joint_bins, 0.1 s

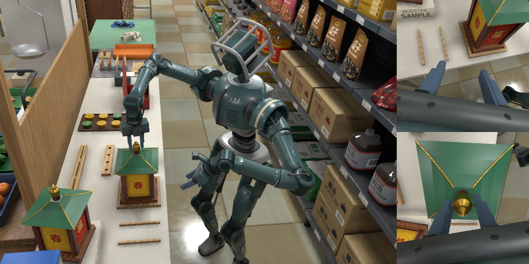R joints 120 11 -125 68 -51 79 150, 547 -79 274, 0 0 -100, -96 29 0, 38. L joints 49 63 -41 117 -93 63 -12, 477 189 229, 40 -58 -70, -82 -57 0, 58. Torso joints 456. Base. Camera 1118 1023 1154, -53 -64 -55, -79 62 4

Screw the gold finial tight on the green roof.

125 130 134 128 123 131 95 89 128 128 128 128 128 128 128 133 128 128 128 128
